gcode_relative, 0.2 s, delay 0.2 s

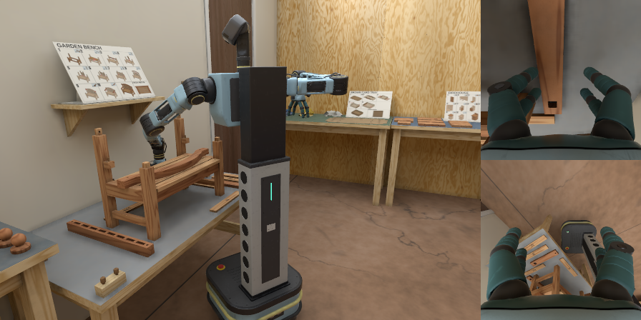R 218 -469 411, 0 0 -100, -100 0 0, 112, tips 19 -66 131, 19 66 131, -19 66 131, -19 -66 131. L 498 307 65, 0 0 -100, 85 53 0, 65, tips 19 41 131, 19 -41 131, -19 -41 131, -19 41 131. Base. Camera -1186 731 648, 84 -47 -27, -50 -87 -3

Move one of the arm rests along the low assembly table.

T2 G91 G1 X-6.9 Y-3.7 Z-8.2 A0.0 B0.0 C0.0 S64.9
